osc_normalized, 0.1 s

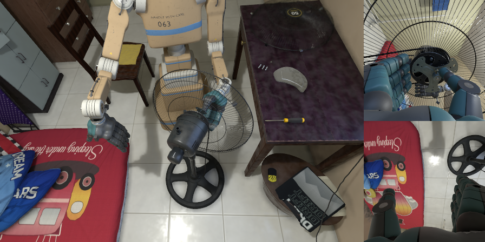R 662 -428 766, 4 -17 -99, 20 97 -15, 156, tips 0 -96 181, 43 93 184, 14 93 184, -14 93 184, -43 93 184. L 645 80 811, 81 -57 15, -19 -1 98, 78, tips 0 54 180, 43 -51 184, 14 -51 184, -14 -51 184, -43 -51 184. Camera 1178 -23 1695, -52 -1 -86, 12 99 -9

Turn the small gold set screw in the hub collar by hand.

[0.000, 0.000, 0.000, 0.000, 0.000, 0.000, -1.00, 0.000, 0.000, 0.000, 0.000, 0.000, 0.000, 0.000, 0.000, 0.000, 0.000, 0.000, 0.000, 0.000, 0.000, 0.000, 0.008, -0.006, 0.002, 0.001, 0.006, 0.000, 0.08, 0.000, -0.016, 0.000, 0.000, 0.014, 0.000, 0.000, 0.014, 0.000, 0.000, 0.014, 0.000, 0.000, 0.014, 0.000]
